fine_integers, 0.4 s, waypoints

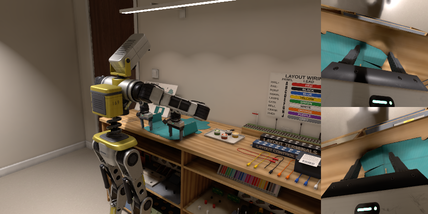R 336 -182 25, 9 5 -99, 2 100 5, 79. L 340 101 19, 9 -5 -99, 1 100 -5, 79. Base. Camera -851 -1157 647, 70 66 -26, 68 -73 -1
33589,-18168,2479,414,30531,805,7896,33990,10143,1944,93,30540,-798,7923,0,0,0

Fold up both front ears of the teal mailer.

33546,-17571,2471,298,30530,1102,7633,33956,9157,2452,210,30511,-1128,7611,1,-1,-3
